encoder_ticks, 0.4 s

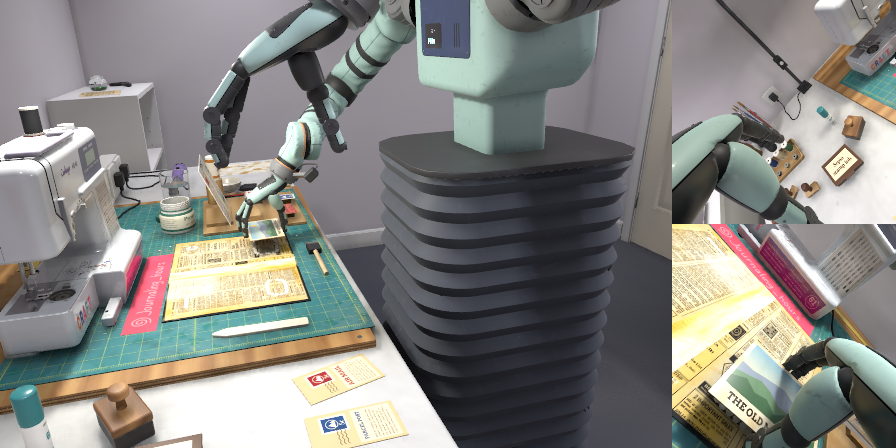R joints 26 50 -62 115 29 -78 98, 389 -187 41, 0 0 -100, 100 1 0, 66, tips 13 0 104, 18 79 106, 4 79 105. L joints -11 101 14 124 92 -63 60, 402 391 329, 0 0 -100, -100 0 0, 81, tips 13 10 103, 18 -89 104, 3 -89 105. Torso joints 312. Base. Camera 446 818 416, -19 -92 -35, -97 22 -4
2348,2620,1346,3352,2376,1157,3161,66,13,0,104,18,79,106,4,79,105,1919,3199,2207,3464,3094,1335,2725,81,13,10,103,18,-89,104,3,-89,105,312,0,0,2048

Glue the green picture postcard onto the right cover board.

2348,2600,1332,3318,2354,1166,3181,63,13,2,105,18,76,106,4,78,105,1919,3200,2205,3463,3093,1337,2725,81,13,10,103,18,-89,104,3,-89,105,312,0,0,2048
